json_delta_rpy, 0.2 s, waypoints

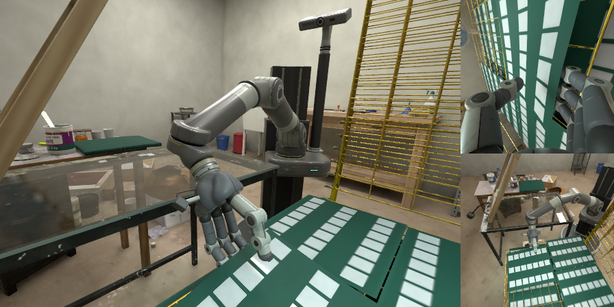R 812 -223 749, 49 52 -70, -49 -50 -71, 47, tips 0 -37 176, 30 34 178, 0 33 178, -30 28 179. Camera 1198 -249 1041, -97 -4 -24, -5 100 2

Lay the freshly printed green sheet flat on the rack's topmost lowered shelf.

{"arm": {"position": {"x": 3.5, "y": 3.4, "z": 6.8}, "rotation": {"roll": -7.0, "pitch": 6.0, "yaw": -0.4}, "grip": 0.60, "thumb": {"thumb_x": 0.0, "thumb_y": -24.0, "thumb_z": -1.0}, "index": {"index_x": 0.0, "index_y": 25.0, "index_z": 0.0}, "middle": {"middle_x": 0.0, "middle_y": 25.0, "middle_z": 0.0}, "ring": {"ring_x": 0.0, "ring_y": 23.0, "ring_z": 0.0}}}
